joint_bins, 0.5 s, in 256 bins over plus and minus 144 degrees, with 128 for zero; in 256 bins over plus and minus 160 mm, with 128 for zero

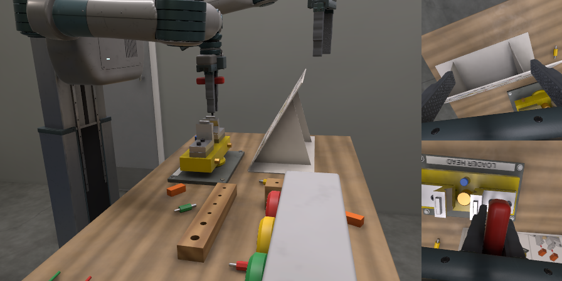R joints 85 4 -90 117 -95 92 105, 402 87 176, 0 0 -100, -14 99 0, 17. L joints 103 31 -92 76 99 -97 46, 706 219 339, 0 0 -100, 0 -100 0, 128. Torso joints 772. Base. Camera 915 -899 387, -45 85 -27, 89 46 -4

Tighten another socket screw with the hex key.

127 128 129 128 128 130 160 0 128 128 128 128 128 128 128 255 128 128 128 128
